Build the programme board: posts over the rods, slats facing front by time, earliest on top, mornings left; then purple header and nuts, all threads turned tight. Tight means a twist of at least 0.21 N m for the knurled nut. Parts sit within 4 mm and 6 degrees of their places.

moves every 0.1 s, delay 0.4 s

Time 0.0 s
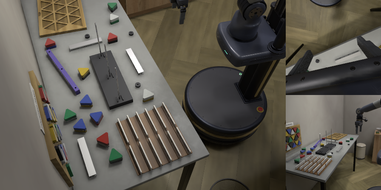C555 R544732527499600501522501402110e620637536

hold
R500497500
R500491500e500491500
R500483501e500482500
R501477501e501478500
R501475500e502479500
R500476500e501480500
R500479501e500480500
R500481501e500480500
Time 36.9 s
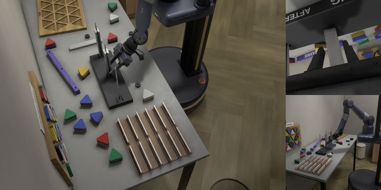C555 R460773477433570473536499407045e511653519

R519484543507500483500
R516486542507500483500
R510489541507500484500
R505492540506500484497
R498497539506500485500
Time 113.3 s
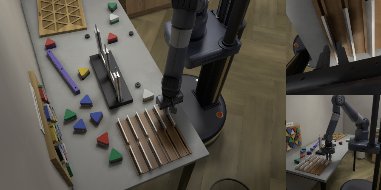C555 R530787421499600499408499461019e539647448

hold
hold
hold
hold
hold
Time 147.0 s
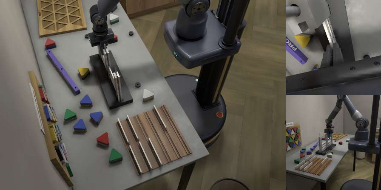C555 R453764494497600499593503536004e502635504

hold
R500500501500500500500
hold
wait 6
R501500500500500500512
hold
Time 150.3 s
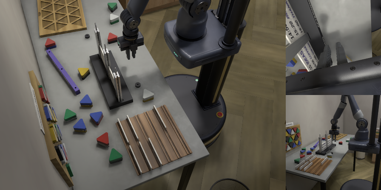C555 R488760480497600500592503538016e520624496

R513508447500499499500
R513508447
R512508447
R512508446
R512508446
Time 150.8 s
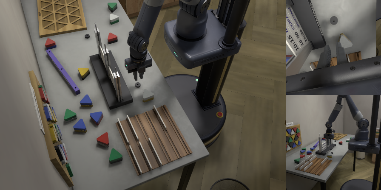C555 R497764452497600499592503538019e523629478

R513508448500500499500
R513508447
R512508448
R512508448
R512508448499500499500
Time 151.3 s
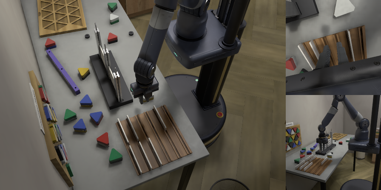C555 R503769422498600500592502539019e528639461

R513508448
R512507450
R511508455
R508511469
R504513485
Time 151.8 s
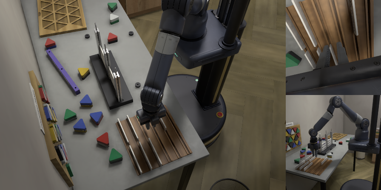C555 R510773393499600500592500539019e532653446

R501507495
R501502499
hold
R500499501
hold
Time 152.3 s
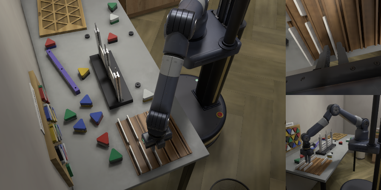C555 R514779373500600500592500539019e535668436

hold
hold
R499498502
hold
R500499501
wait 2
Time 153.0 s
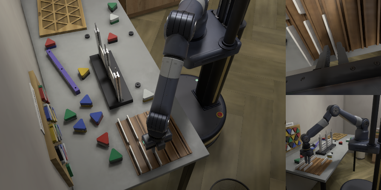C555 R514780372500600500592500539019e535669436

R500505501
R499513501
R499518500
R500519501
R501513501
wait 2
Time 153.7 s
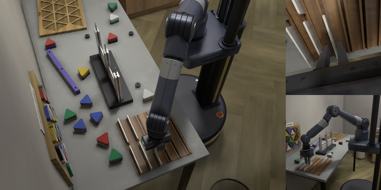C555 R514783372500600499592500539019e535671435

R500499501500500500481
hold
hold
hold
hold
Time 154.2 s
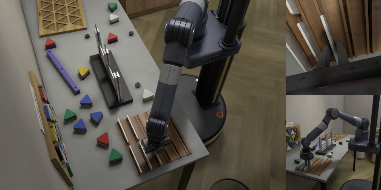C555 R514788372500600500592500539019e534675434

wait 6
R501499501
hold
hold
R500497501
R500488501
R500475502500501500500
R500461506500503500500
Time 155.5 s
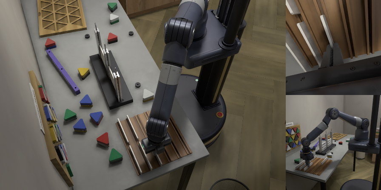C555 R514788372500600500592500539004e534675434

R500454511500506500500
R500457518500512500500
R499465525501516500500
R498468529501518500500
R498469530500519500500
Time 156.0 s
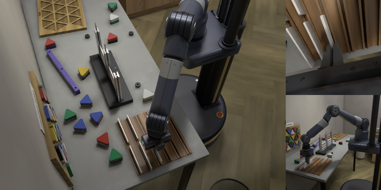C555 R514779373500600500593500537004e535667436

R499469530500520500500
R499470530501520500500
R499472529501519500500
R499474529500518500500
R500475530500519500500
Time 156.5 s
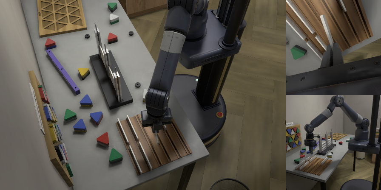C555 R513759386499600499600501509004e536648448

R500477529501519500500
R500480529501520500500
R500482529500519500500
R501484529500519500500
R501485528500519499500
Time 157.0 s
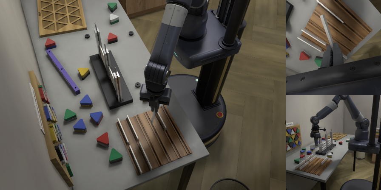C555 R513745401499600499596500473004e539633463

R501487528501519499500
R501489528501519500500
R500490527500519501500
R499490527500519500500
R498490526500519500500
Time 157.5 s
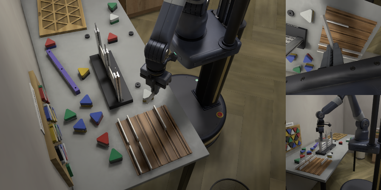C555 R513735417500600500580500440004e542624476

R497491524500519500500
R495492522501519500500
R493493520501519500500
R491494518500518500500
R489494518500519500500
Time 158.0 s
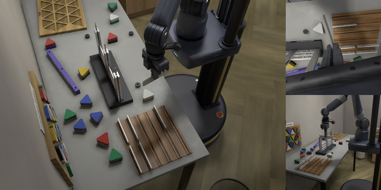C555 R513730431500600500553500415004e545618488

R487494516500519500500
R486496514500519500500
R484497512500519500500
R482497511500519500500
R480497510501519500500
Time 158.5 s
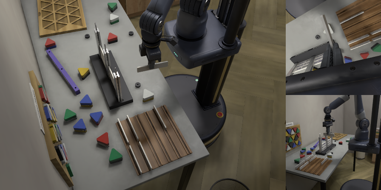C555 R509726441500600500520500402004e547616496

R479498509501519500500
R478498508500519500500
R479499508500519500500
R479498508500519501500
R479498508500518501500
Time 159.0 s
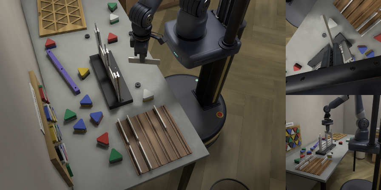C555 R500725448501600500484500401004e545616498

R479498508500519500500
R479499508500519500500
R479498508500519500500
R479498508500519500500
R479499508500519501500
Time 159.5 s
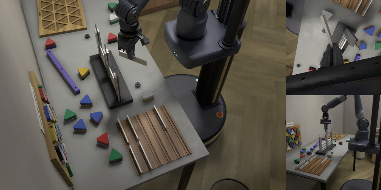C555 R488724452500600500450500413004e540617498

R479499508500519501500
R479498508500519500500
R479498508501518500500
R484498506501514500500
R489499505500510500500
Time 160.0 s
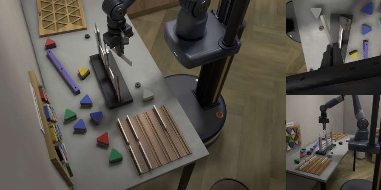C555 R477723456501600500422500437004e534618497

R494499503500506501500
R498499502500502501500
hold
hold
R499507504
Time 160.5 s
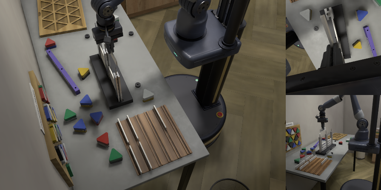C555 R467723459501600500408501462004e529620497

R497517507
R497526506
R499529503
R500524501
R501517501
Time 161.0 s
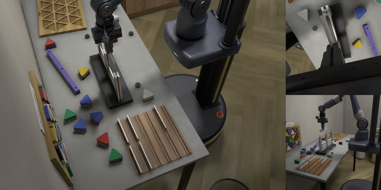C555 R466725460500600500407500464004e528621497

R501516501
R501520501
R501530501
R501538501
R500537501
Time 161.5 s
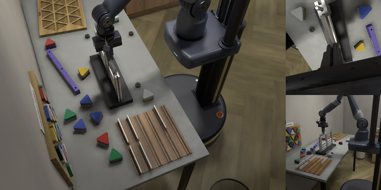C555 R466738461500600500407500463004e522624494

R500529501
R501521501
R501513501
R501506501
hold
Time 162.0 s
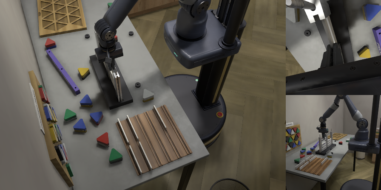C555 R466755461500600500407500463004e513631489

hold
R501500501500500500512
hold
hold
R500499500
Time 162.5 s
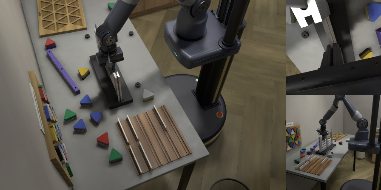C555 R466760461500600500407500463004e509634486

hold
hold
R500494501
R500485501
R504479503
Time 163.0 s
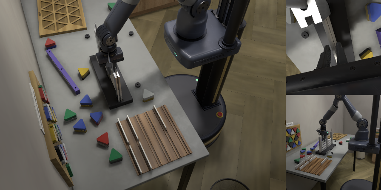C555 R466760461500600500407500463016e509634486

R512479506
R523482510
R536489515
R543495516
R544497514
